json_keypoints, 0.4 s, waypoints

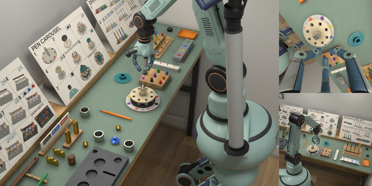R 324 -159 147, 1 0 -100, 39 -92 0, 23, tips 0 -19 147, 17 10 147, -17 10 146. Base. Camera -34 1311 1187, 20 -77 -61, -97 -25 0
{"arm": {"points": [323.3, -159.6, 266.6, 315.8, -139.6, 146.6, 332.4, -179.0, 146.6], "thumb": [0.0, -18.9, 146.7], "index": [16.8, 9.7, 146.9], "middle": [-17.2, 10.0, 146.3]}, "base": [0.0, 0.0, 0.000]}

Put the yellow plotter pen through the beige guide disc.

{"arm": {"points": [338.8, -254.2, 260.5, 331.1, -236.0, 140.5, 346.0, -272.3, 140.5], "thumb": [0.0, -18.5, 146.3], "index": [15.3, 8.6, 146.1], "middle": [-15.2, 8.9, 146.2]}, "base": [0.0, -0.1, 0.000]}
